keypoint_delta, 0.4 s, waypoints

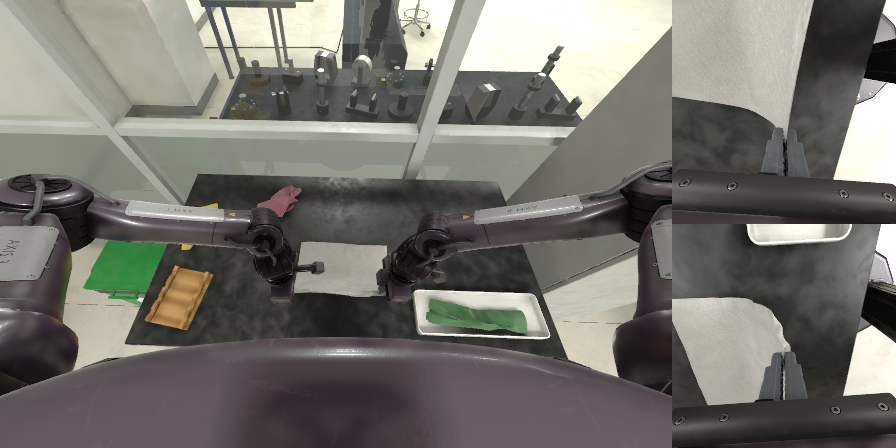R 130 690 214, -17 98 0, 0 0 -100, 2. L -126 689 213, 0 100 0, 0 0 -100, 2. Base. Head 0 58. Camera 1622, 0 85 53, 100 0 0

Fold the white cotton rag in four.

R499502472501500495501500504 L499502472500500503501500494 B500500500
